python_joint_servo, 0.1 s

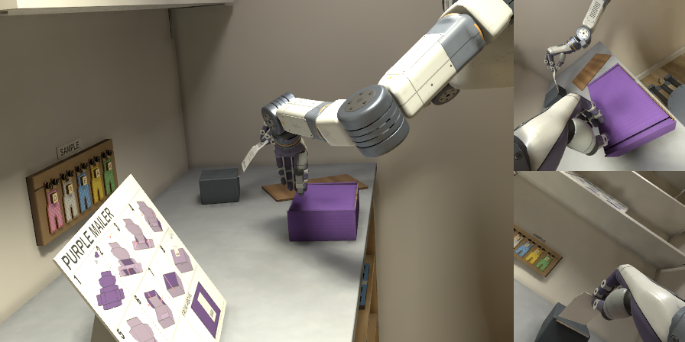R joints 9 47 -35 91 78 28 -32, 618 -297 972, 85 16 -50, 49 9 87, 0, tips 15 40 124, 22 49 125, 4 53 125, -12 46 121, -28 49 109. L joints 49 37 -69 98 80 -59 -38, 471 57 921, -2 0 -100, -6 100 0, 18, tips 15 -30 124, 21 -64 125, 4 -63 125, -12 -64 121, -27 -66 109. Torso joints 815. Base. Camera 248 1558 1335, 21 -95 -23, -98 -19 -8
right.servo_j([0.154, 0.824, -0.617, 1.592, 1.369, 0.483, -0.560])
right.gripper.move(0.000)
right.move_thumb(0.015, 0.040, 0.124)
right.move_index(0.022, 0.049, 0.125)
right.move_middle(0.004, 0.053, 0.125)
right.move_ring(-0.012, 0.046, 0.121)
right.move_little(-0.028, 0.049, 0.109)
left.servo_j([0.850, 0.644, -1.199, 1.706, 1.403, -1.021, -0.662])
left.gripper.move(0.018)
left.move_thumb(0.015, -0.030, 0.124)
left.move_index(0.021, -0.064, 0.125)
left.move_middle(0.004, -0.063, 0.125)
left.move_ring(-0.012, -0.064, 0.121)
left.move_little(-0.027, -0.066, 0.109)
torso.move(0.815)
base.move(0.000, 0.000, 0.000)

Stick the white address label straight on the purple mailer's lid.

right.servo_j([0.003, 0.774, -0.536, 1.767, 1.500, 0.520, -0.821])
right.move_thumb(0.018, 0.053, 0.120)
right.move_index(0.020, 0.041, 0.122)
right.move_middle(0.004, 0.049, 0.123)
left.servo_j([0.849, 0.643, -1.199, 1.704, 1.401, -1.021, -0.663])
left.move_index(0.021, -0.063, 0.125)
left.move_little(-0.027, -0.067, 0.109)
torso.move(0.816)
